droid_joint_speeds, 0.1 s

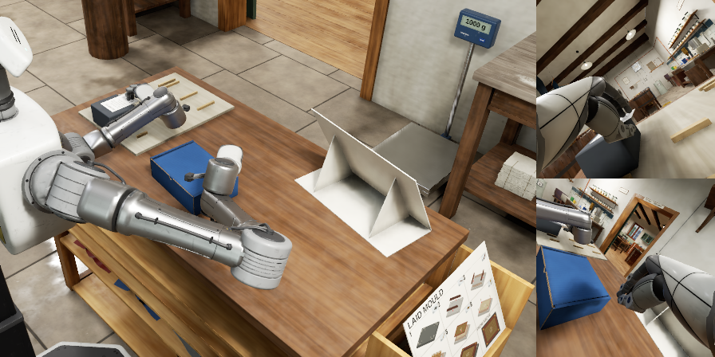R joints 50 71 -78 130 -2 -33 80, 568 -127 178, 34 28 -90, 69 57 44, 0, tips 18 47 133, 25 55 136, 7 53 135, -11 56 131. L joints 31 12 -1 81 105 102 -110, 655 479 91, -4 74 -67, 3 -67 -74, 23, tips 15 -31 134, 25 -70 136, 6 -71 136, -11 -71 132. Torso joints 797. Base. Camera -258 -1113 1189, 55 55 -63, 73 -68 5

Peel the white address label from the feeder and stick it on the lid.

[0.00, 0.00, 0.00, 0.00, 0.00, 0.00, 0.00, 1.00, -0.010, -0.049, 0.010, 0.009, 0.033, 0.011, 0.001, 0.010, 0.010, 0.000, 0.000, 0.000, -0.03, 0.01, 0.01, 0.02, 0.01, -0.01, 0.00, 0.85, 0.010, -0.030, 0.000, 0.000, 0.030, 0.000, 0.000, 0.030, 0.000, 0.000, 0.030, 0.000, 0.000, 0.000, 0.000, 0.00]
